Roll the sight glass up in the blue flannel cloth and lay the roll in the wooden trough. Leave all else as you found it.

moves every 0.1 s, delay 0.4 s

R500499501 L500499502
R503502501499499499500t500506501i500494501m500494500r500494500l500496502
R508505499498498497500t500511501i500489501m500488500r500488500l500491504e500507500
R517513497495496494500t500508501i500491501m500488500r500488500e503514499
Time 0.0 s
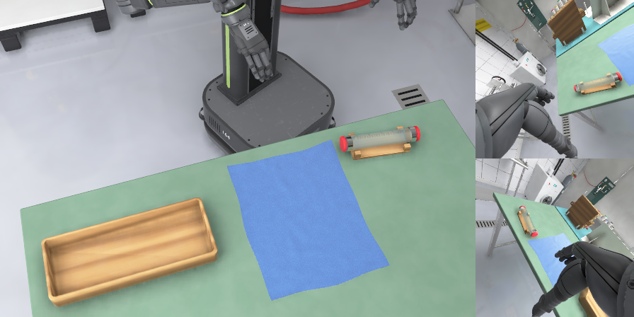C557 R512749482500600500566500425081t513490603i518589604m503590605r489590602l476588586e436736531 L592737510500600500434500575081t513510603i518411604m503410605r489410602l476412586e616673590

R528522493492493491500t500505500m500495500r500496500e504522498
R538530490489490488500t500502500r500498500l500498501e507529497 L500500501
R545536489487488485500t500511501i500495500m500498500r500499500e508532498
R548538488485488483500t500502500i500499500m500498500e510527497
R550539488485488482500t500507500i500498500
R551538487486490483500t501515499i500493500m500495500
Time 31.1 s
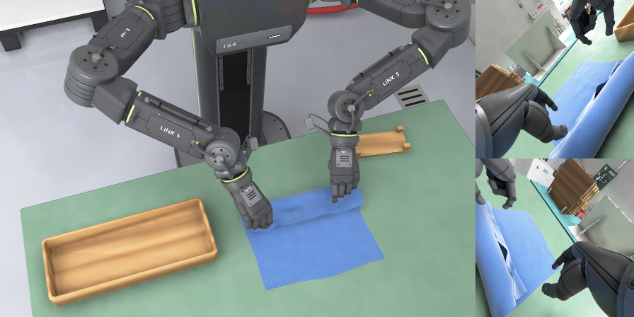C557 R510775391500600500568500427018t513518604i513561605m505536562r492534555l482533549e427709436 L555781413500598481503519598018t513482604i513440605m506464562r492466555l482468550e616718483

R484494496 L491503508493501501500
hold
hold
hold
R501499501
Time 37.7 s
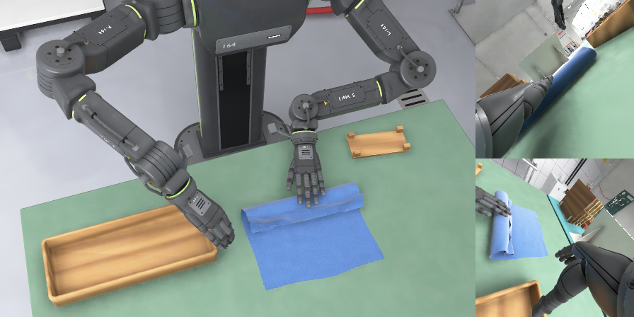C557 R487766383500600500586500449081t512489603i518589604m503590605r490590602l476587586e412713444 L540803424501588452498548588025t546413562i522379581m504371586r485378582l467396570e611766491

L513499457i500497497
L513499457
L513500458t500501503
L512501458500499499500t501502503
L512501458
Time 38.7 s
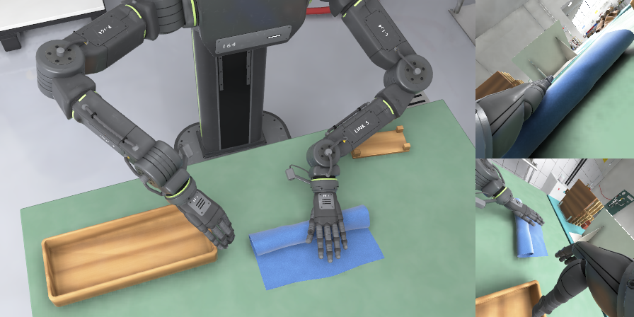C557 R487766383500600500586500449081t512489603i518589604m503590605r490590602l476587586e412713444 L550802389501588453497547588025t546413563i522380582m504371586r485378582l467396571e605761481

L505501483t500499499
L503500492
Lt500499499
hold
Lt499499499
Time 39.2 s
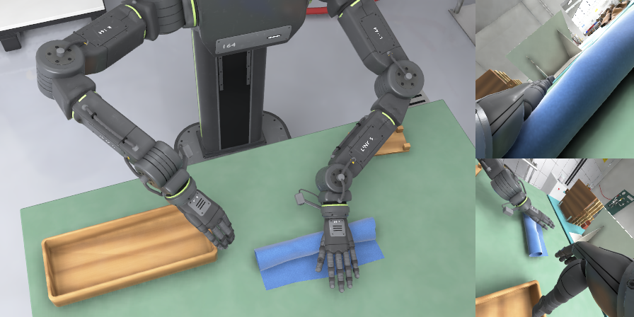C557 R487766383500600500586500449081t512489603i518589604m503590605r490590602l476587586e412713444 L554803373501589454497546589026t547414564i522380582m504371586r485378582l467396571e598759474

Lt501500499
Lt501500500
Lt499500500
hold
L500498501t500500501
L500494501t499499500
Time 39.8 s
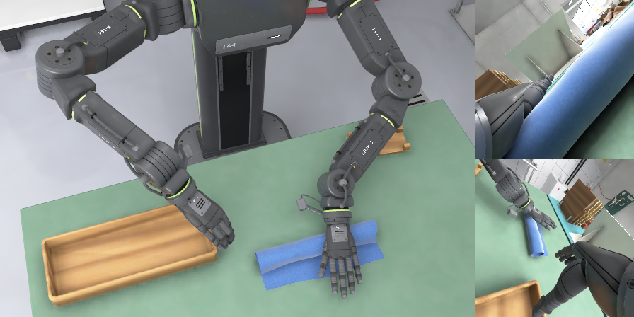C557 R487766383500600500586500449081t512489603i518589604m503590605r490590602l476587586e412713444 L555803371501588453497547588025t548413562i522380582m504371586r485378582l467396571e596759473

L500487502
L499479508
L496475519499499500500t499500500e514490505
L491482537499497500500t501501500e518497512
L487493553500495500500t500500501e519505517
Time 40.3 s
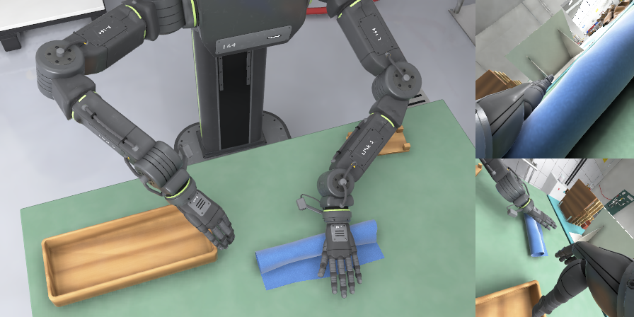C557 R487766383500600500586500449081t512489603i518589604m503590605r490590602l476587586e412713444 L555802371502588453497547588025t547413562i522380582m504371586r485378582l467396571e596758473

L484502562500494500500e516513520
L484506560500494500500e512515518
L488512546
L492517531
L496519516501499500500
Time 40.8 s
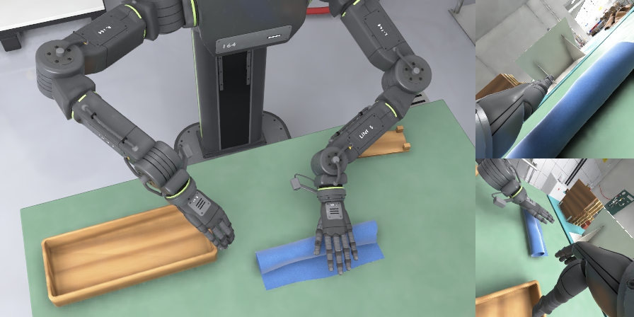C557 R487766383501600500586500449081t512489603i518589604m503590605r490590602l476587586e412713444 L552795383503588452494548588025t547413562i522380582m504371586r485378582l467396571e602757477

L498518507
L499512503
hold
hold
hold
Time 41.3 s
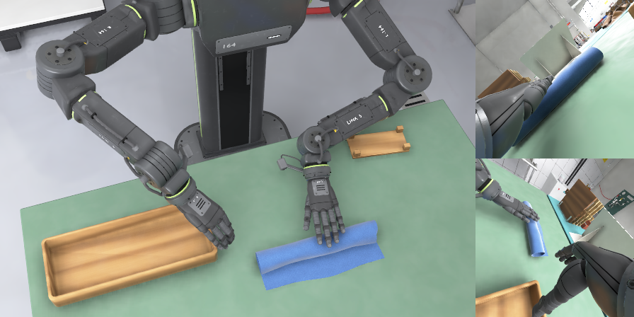C557 R487766383500600500586500449081t512489603i518589604m503590605r490590602l476587586e412713444 L548801399506588452490548587025t546413563i522380582m504371586r485378582l467396571e605763483

hold
Li500502502
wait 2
Li501503503l499500499
L501501499l499501499
L502501496l499501499
L504501490i500503504l500500499
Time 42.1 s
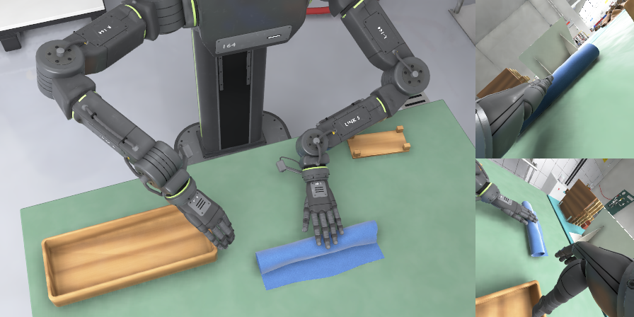C557 R487766383500600500586500449081t512489603i518589604m503590605r490590602l476587586e412713444 L547803399506588453490548587025t546413563i522378580m504371586r485378582l467396570e605764483

L506501483l500500498
L508501474l499499497
L510500466l499499496
L511499461l499498495
L512499459l499498495
L513498459l500498496
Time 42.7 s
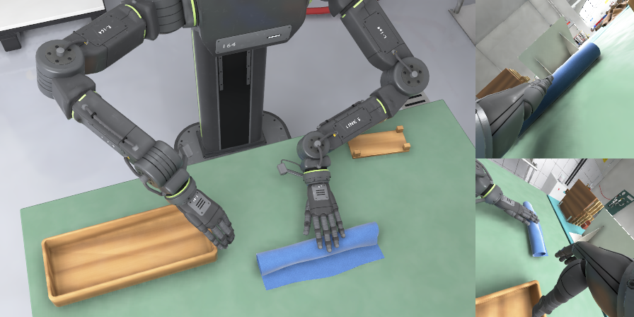C557 R487766383500600500586500449081t512489603i518589604m503590605r490590602l476587586e412713444 L548803396506588452490548587025t546413563i523379581m504371586r485378582l466396571e604764482

L513499459i500499498l501500500
L513499458i500498498l501501501
L513500458l500501501
L513501460t501502503i500499499
L511501464l500499499
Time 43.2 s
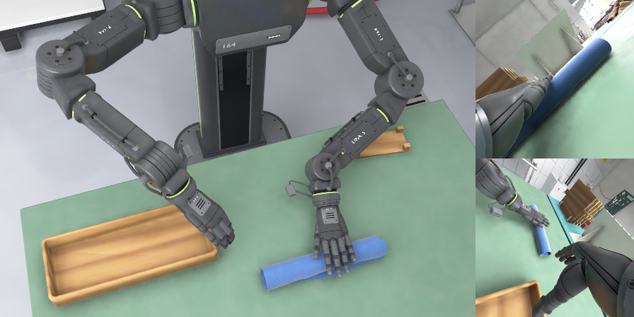C557 R487766383500600500586500449081t512489603i518589604m503590605r490590602l476587586e412713444 L553803380506588453490548587023t546412561i522382584m504371586r485378582l466394568e599762477

L509501471l500499499
L507501479t501501501
L505501488l500499499
hold
hold
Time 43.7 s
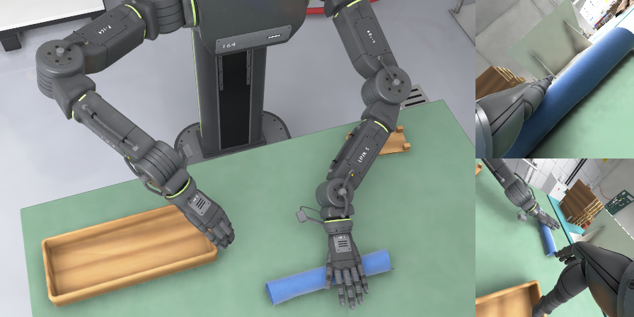C557 R487766383500600500586500449081t512489603i518589604m503590605r490590602l476587586e412713444 L557802363505588453490547588025t546413563i522380582m504371586r485378582l467397572e589759469

Lt501500500
hold
Lt501500499
Lt499499499
Rt500503501i500498501m500499500r500499500l500499500
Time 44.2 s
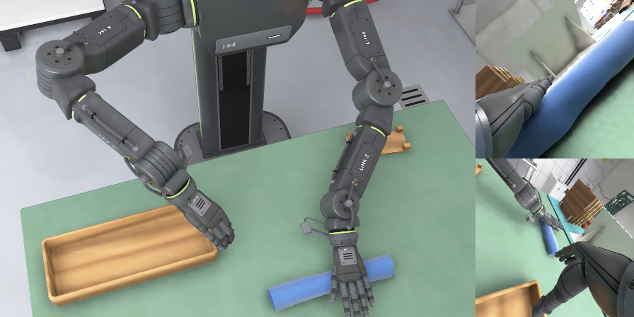C557 R487766383500600500586500449081t512489603i518589604m503590605r490590602l476587586e412713444 L559802357505588453490547588025t547413564i522380582m504371586r485378582l467396571e584757466

R505500500499501500500t500509501i500492501m500495500r500495500l500496502 L501499501t501500499
R510501498499504500500l500496502 L501494501t501501500
R522503495499509499500t500507500i500494500m500495500r500495500l500496502 L502486501t500501500
R535504492498514499500i500497500m500495500r500495500e528488485 L503477503
R548506489497519498500t500503500m500499500r500495500e541483480 L510472512501502500500t499499500
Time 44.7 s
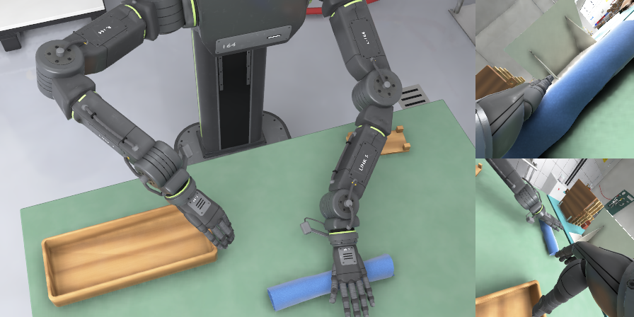C557 R487766383501600500586500449081t512491604i518589604m503589605r490590602l477586587e412713444 L559802357505588453490547588025t547413562i522380582m504371586r485378582l467396571e584757466

R557507488496522498500t500500501m500496500 L520472525502506500500t499499500
R559508487496522497500 L531475537503508500500
R557509488496520497500t500499500 L536479544504510500500e560480532
R551509489497517497500m500499500 L538481546505510500500e557476535
R544510490497514498500 L537482546506511500500t501500500
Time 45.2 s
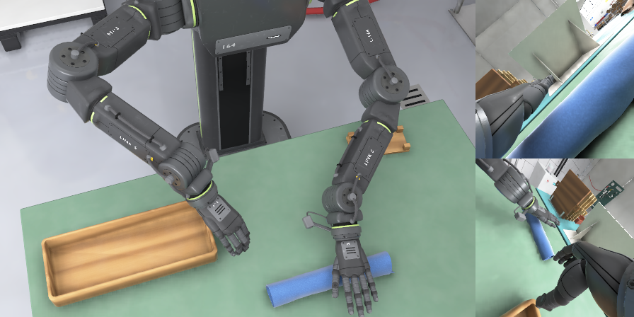C557 R499768379502600498576497435069t513500604i517580605m503582605r490581602l477580590e420710440 L561795359505588453491547588025t547413562i522380582m504371586r485378582l467396571e587755467

R539510491498511499500 L537482547506511500500
R537510492498509499500e544507492 L537481547506511500500
R537510492498509499500 L538482547505511500500
R536511492498508499500 L538482547505511500500
R536511491498508499500 L538482546505511500500
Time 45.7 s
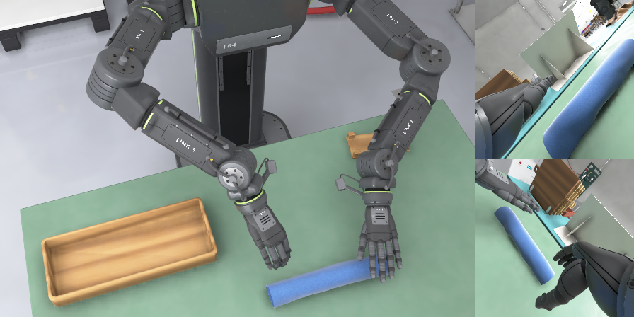C557 R521773374503600494557493418068t513499604i517579605m503580605r490580602l477580590e442707432 L575787376500591458503542591025t547413562i522380582m504371586r485378582l467396571e611747480

R536511492498508499500 L537481546506511500500
R536510491498508498500e541525499 L535482544506510500500
R535510492498508499500 L531483541505509500500
R531510492498507499500 L524486533504508500500
R526509494498506499500 L517489523
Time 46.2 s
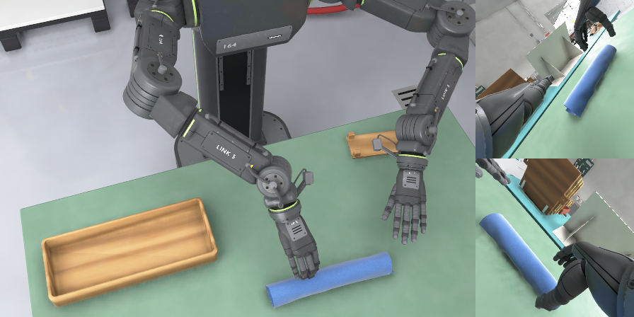C557 R536777369503600492546491412068t513499604i517579605m503580605r490580602l477580590e459710430 L591779396495593464518536591025t547413562i522380582m504371586r485378582l467396571e627735499

R518506496499504499500 L510493514502504500500
R509503498499503499500 Le500496504
R502500500
hold
hold
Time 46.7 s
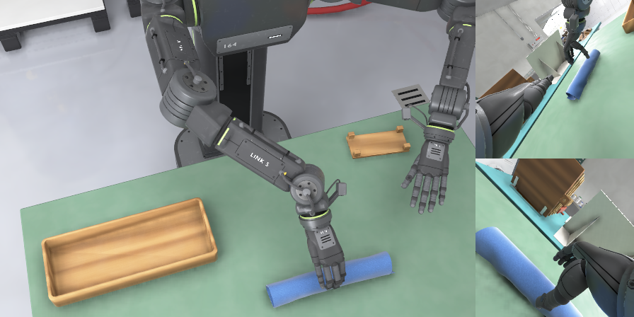C557 R550781366504599490537489408068t513499604i517579605m503580605r490580602l477580590e476719430 L602774410491595470528531591025t547413562i522380582m504371586r485378582l467396571e633728514

hold
hold
hold
R497499501
hold
L498500501
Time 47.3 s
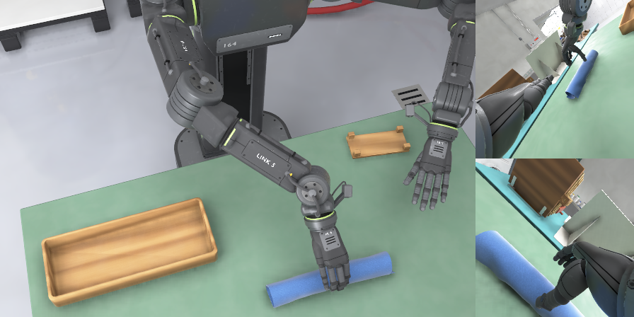C557 R552782366504599489535488407068t513499604i517579605m503580605r490580602l477580590e479721431 L603773411491595471530530591025t547413562i522380582m504371586r485378582l467396571e634727516

hold
R498500501
hold
hold
R499502503500499500500
R499506505
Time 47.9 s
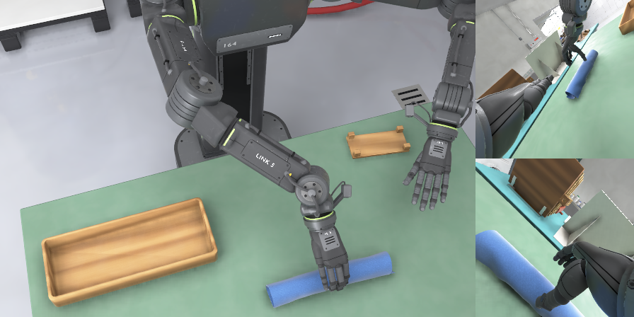C557 R552782365504599489535488407068t513499604i517579605m503580605r490580602l477580590e479720431 L603774411491595471530530591025t547413562i522380582m504371586r485378582l467396571e634727516

R500515507500498500500
R500522507
R500528505e502525499
R500529502500499499500
R500524500
R499517499 L498498500
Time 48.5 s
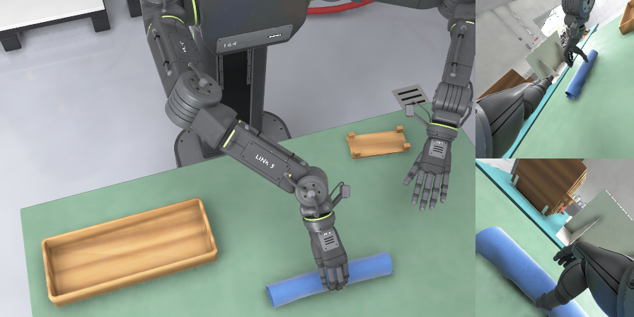C557 R552785367504599489536488408068t513499604i517579605m503580605r490580602l477580590e479721431 L603774411491595471530530591025t547413562i522380582m504371586r485378582l467396571e634727516

R499509501
hold
L499499501
Rt500503500i500498500m500497500r500498500l500497501
Rt500509500i500492500m500491500r500492500l500492502
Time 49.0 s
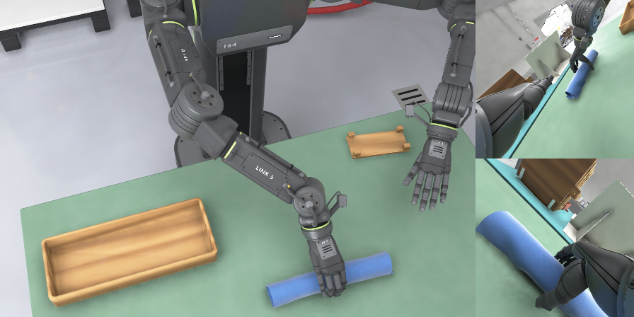C557 R552795367505599489537488408068t513499604i517579605m503580605r490580602l477580590e479730431 L603774411491595471530530591025t547413562i522380582m504371586r485378582l467396571e634727516

Rt500512500i500488500m500488500r500488500l500488501
Rt500512500i500488500m500488500r500488500l500489500
Rt500511500i500488500m500488500r500488500
Rt500511500i500489500m500489500r500489500l499493499
Rt500503500i500498500m500499500r500494500l499498500
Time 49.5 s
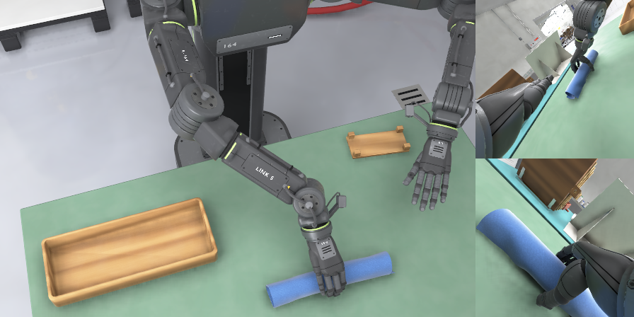C557 R552796367505599489537488408058t513504604i517575605m503574605r490576602l477573592e479730431 L603773411491595471530530591025t547413562i522380582m504371586r485378582l467396571e634727516

Rt501514498i500493499m500497499r500496500l500497500
Rt501524494i500488497m500495498r500496500l500498500
Rt501526494i500487497m500494498
R499498501t501525494m500493498
R498492502r500495498
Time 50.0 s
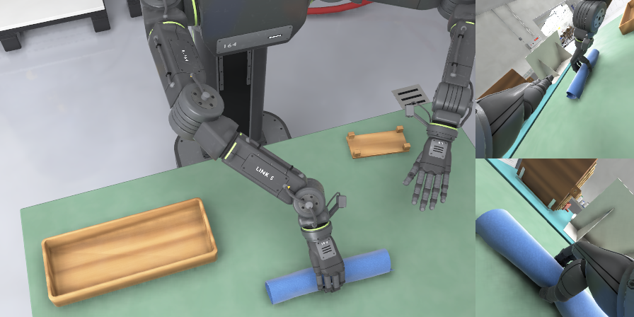C557 R552796367505599489537488408040t513511605i517564606m503563606r490562603l477562592e479730431 L603774411491595471530530591025t547413562i522380582m504371586r485378582l467396571e634727516

R498484504t501525494i500486497
R497470507
R496460509r501496499l500498500
R496460509t501526494r501497499e489474499
R496468508
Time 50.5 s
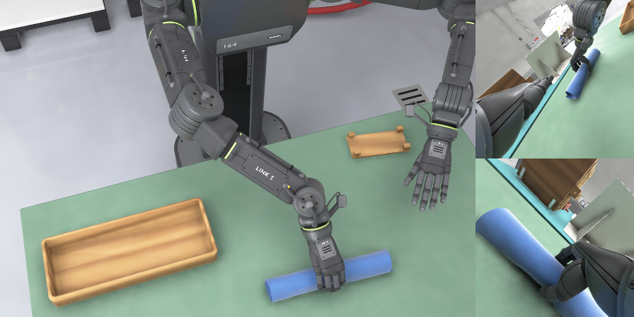C557 R552795367505599489537488408038t514513605i518564605m503563605r489562603l477560592e479730431 L603774411491595471530530591025t547413562i522380582m504371586r485378582l467396571e634727516

R497480505
hold
Rr500497500
hold
hold
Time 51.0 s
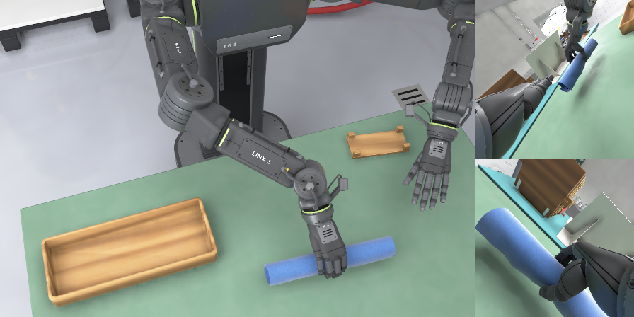C557 R551781370505599489537488408038t514513605i518564605m503563605r490562602l476559592e475721430 L603773411491595471530530591025t547413562i522380582m504371586r485378582l467396571e634727516

hold
hold
R493497502
R485495503
R470491504
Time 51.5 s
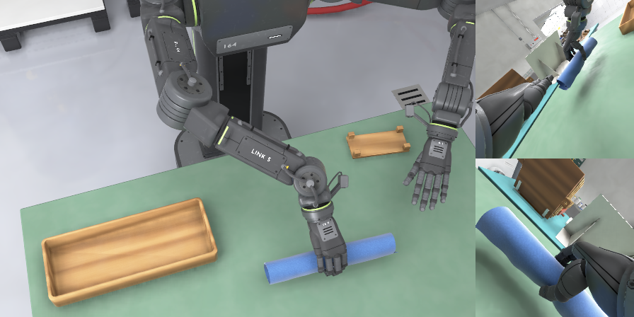C557 R551780370505599489537488408038t514513605i518564605m503563605r490562602l476559592e474720430 L603774411491595471530530591025t547413562i522380582m504371586r485378582l467396571e634727516

R457488506
R445487507e447483499
R437487507e442483502
R433490508501500501500e440486506
R432493508502499501500e440491509
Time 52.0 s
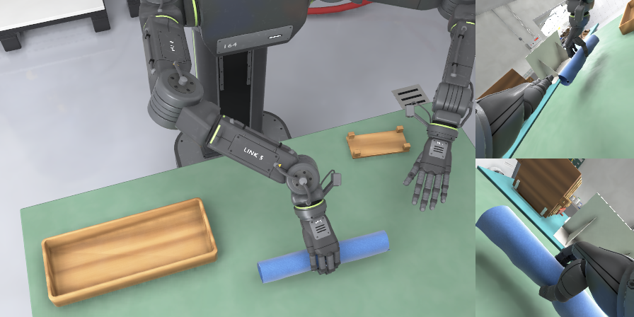C557 R546779371505599489537488408038t514513605i518564605m503563605r490562602l476559592e470718429 L603774411491595471530530591025t547413562i522380582m504371586r485378582l467396571e634727516

R431496508503499501500e440495513
R431498508503499501500e442498516
R431499508503499501500e443500520
R431499508502499501500e446501523
R431499508502498502500e448503526
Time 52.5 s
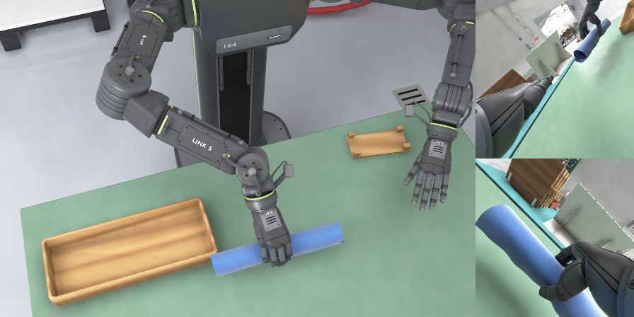C557 R520775373505599489538488408038t514513605i518564605m503563605r490562602l476559592e445712430 L603774411491595471530530591025t547413562i522380582m504371586r485378582l467396571e634727516

R432499508502498501500e450504529
R432499508503499501500e453507531
R433500508503499501500e454515533
R432499508
R432499508502499502500
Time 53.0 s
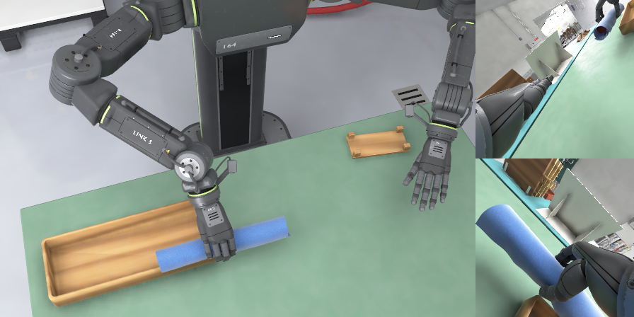C557 R491775376503600492540491409038t514513605i518564605m503563605r490562602l476559592e420712439 L603773411491595471530530591025t547413562i522380582m504371586r485378582l467396571e634727516

R432499508502499501500
R434499507502499501500
R441503507502499501500
R451508506
R468513504501499501500
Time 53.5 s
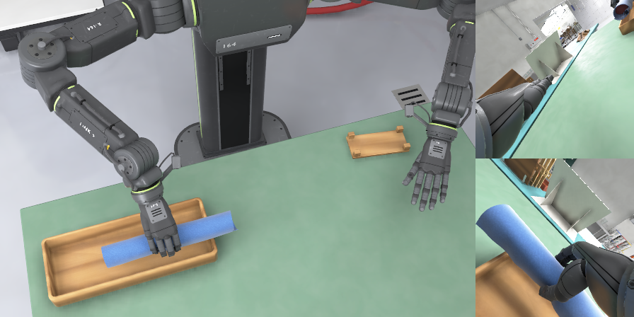C557 R463775379502600495541494409038t514513605i518564605m503563605r490562602l476559592e401717453 L603773411491595471530530591025t547413562i522380582m504371586r485378582l467396571e634727516

R484515502
R495511501
hold
hold
hold
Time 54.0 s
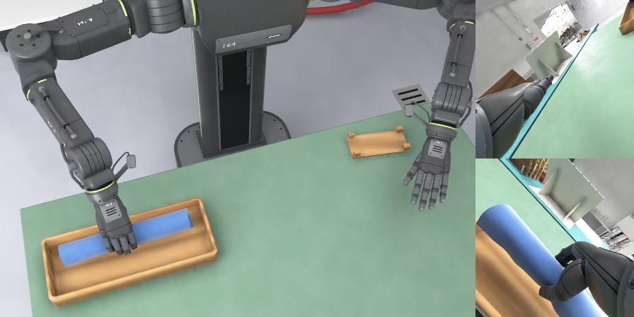C557 R441778381502600497543496410038t514513605i518564605m503563605r490562602l476559592e391723466 L603773411491595471530530591025t547413562i522380582m504371586r485378582l467396571e633727516

hold
hold
R501498501
R502498501
hold
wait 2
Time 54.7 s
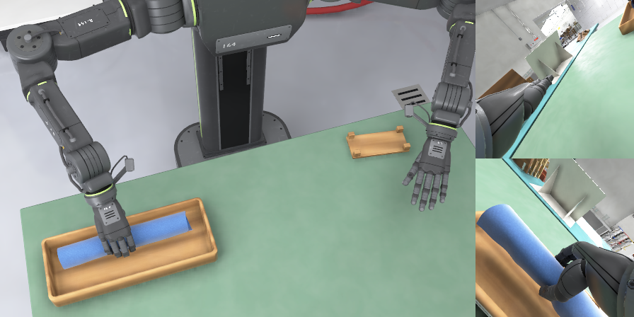C557 R441780381501600497543497410038t514513605i518564605m503563605r490562602l476559592e391724466 L603773411491595471530530591025t547413562i522380582m504371586r485378582l467396571e633727516

hold
hold
hold
hold
hold
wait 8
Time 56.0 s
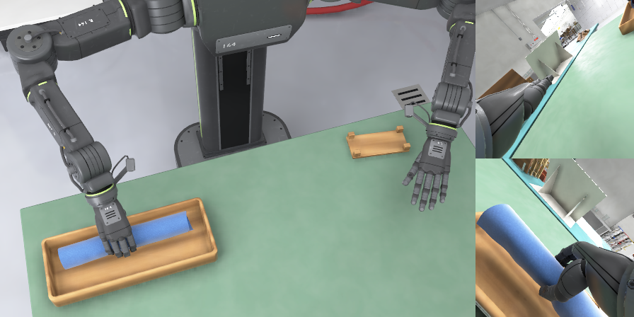C557 R441780381501600497543497410038t514513605i518564605m503563605r490562602l476559592e391724466 L603773411491595471530530591025t547413562i522380582m504371586r485378582l467396571e633727516

R501503502
R501509502
R501520501
R501527500500499500500
R501530500
R501526500
R500519501
R500513501
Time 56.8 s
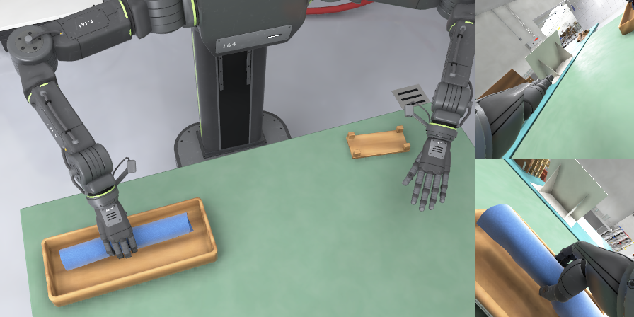C557 R441783381501600497543497410038t514513605i518564605m503563605r490562602l476559592e391724465 L603773411491595471530530591025t547413562i522380582m504371586r485378582l467396571e633727516

R500508502t499518497i500492499m500497499r500500499l501503501
Rt499504499i500502500m500505500r500507500l501509501
Rt498494500i500509500m500510500r500512500l500515500
Rt499491500i500509500m500510500r500511500l500511499
Rt499490500i500508500
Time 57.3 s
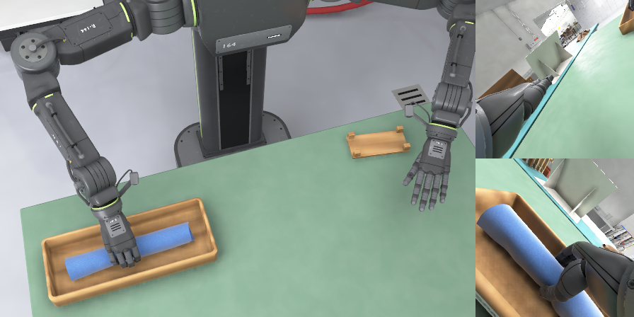C557 R441794381501600497544497410038t514513605i518564605m503563605r490562602l476559592e392726463 L603773411491595471530530591025t547413562i522380582m504371586r485378582l467396571e633727516

Rt500495500i500503500r500502500l500503499
hold
Ri500499500
R500497501i500501500r500501500
R500494501
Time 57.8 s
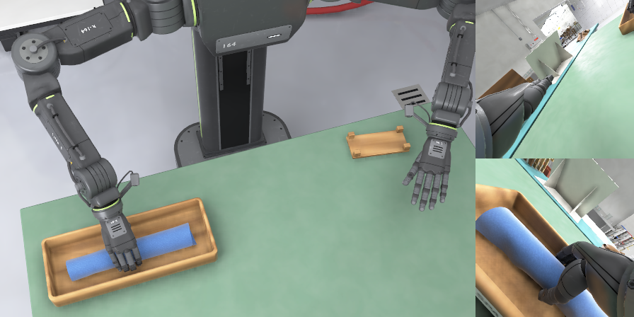C557 R442795381501600497544497410055t513506605i518573606m503573605r489574602l477573592e393726463 L603773411491595471530530591025t547413562i522380582m504371586r485378582l467396571e633727516

R500486501i500501500
R500476501
R500464502
R499453503
R498447508t500494500i500506500m500507500r500506500l500505498
R496445514t500488499i500508500m500512500r500512500l500509496
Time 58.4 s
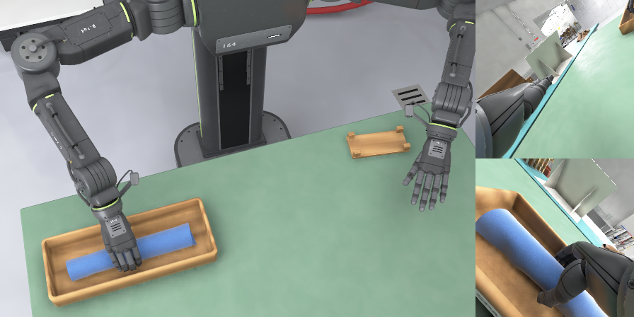C557 R442793381501600497544497410058t513504605i518575606m503574605r489575602l477576591e392726463 L603773411491595471530530591025t547413562i522380582m504371586r485378582l467396571e633727516

R495450519t500486498i500511499m500515500l500511495
R495457520i500508499r500508500
R496467517t500495499i500506499r500505500
R497477513
R498486508
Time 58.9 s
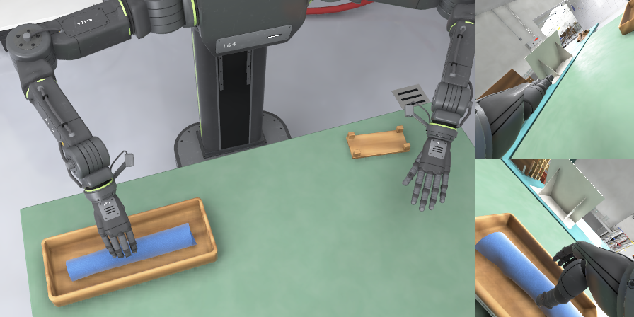C557 R441775383502600497543497410068t513499605i518580606m503580605r489581603l477580590e390725468 L603773411491595471530530591025t547413562i522380582m504371586r485378582l467396571e633727516

hold
hold
hold
hold
R500499501
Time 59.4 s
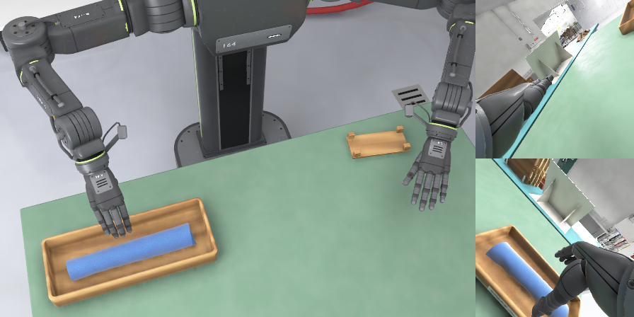C557 R439762389501600497544497410081t513489603i518589604m503590605r489590602l477587586e387725473 L603773411491595471530530591025t547413562i522380582m504371586r485378582l467396571e633727515

hold
hold
hold
hold
hold
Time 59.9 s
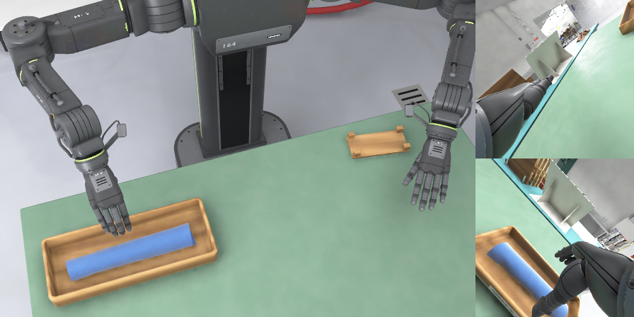C557 R439761389501600497544497410081t513489603i518589604m503590605r489590602l477587586e387725474 L603773411491595471530530591025t547413562i522380582m504371586r485378582l467396571e633727515

hold
hold
hold
